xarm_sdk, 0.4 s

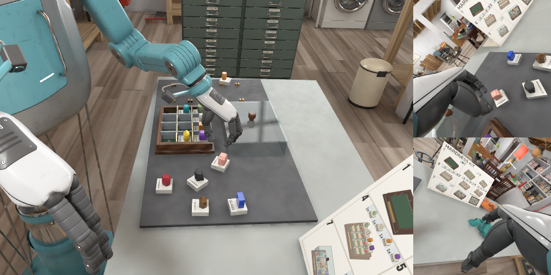R 485 -190 294, 0 0 -100, 100 0 0, 96, tips 15 -12 123, 21 106 124, 4 106 125. L 433 274 86, 0 1 -100, -97 -22 0, 27, tips 15 -26 124, 21 -67 125, 4 -68 125. Base. Camera 721 -289 584, -40 68 -62, 85 52 2
right.set_servo_cartesian([484.6, -189.9, 294.3, -180.0, 0.0, 90.0])
right.set_gripper_position(850)
right.move_thumb(15.0, -12.0, 123.1)
right.move_index(21.2, 105.6, 124.3)
right.move_middle(4.0, 106.3, 125.3)
left.set_servo_cartesian([432.6, 274.2, 86.2, 180.0, 0.6, -77.0])
left.set_gripper_position(236)
left.move_thumb(15.2, -25.9, 124.4)
left.move_index(21.0, -67.4, 125.1)
left.move_middle(3.8, -67.7, 125.5)
base.move(0.0, 0.0, 0.0)

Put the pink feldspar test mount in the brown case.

right.set_servo_cartesian([484.1, -190.0, 294.5, -179.9, 0.0, 90.0])
left.set_servo_cartesian([452.2, 261.2, 74.1, 180.2, -0.1, -83.2])
left.set_gripper_position(235)
left.move_thumb(15.4, -26.3, 124.4)
left.move_index(21.5, -66.7, 125.1)
left.move_middle(3.8, -67.0, 125.5)
base.move(0.0, -0.1, 0.0)
